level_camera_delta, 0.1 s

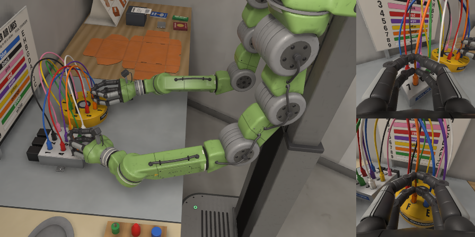R -246 728 968, -97 13 -20, -22 -11 97, 0, tips 19 -3 147, 18 7 148, -18 5 147, -18 -6 147. L -265 727 736, -78 14 60, 61 1 79, 0, tips 18 4 147, 18 -6 148, -18 -7 148, -18 6 147. Base. Camera 839, 6 64 76, 100 -9 0

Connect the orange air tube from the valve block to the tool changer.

R502513501501500497500t500521488i500469481m500470481r500529483 L502512501499500498500t500479488i500532480m500530481r500471481
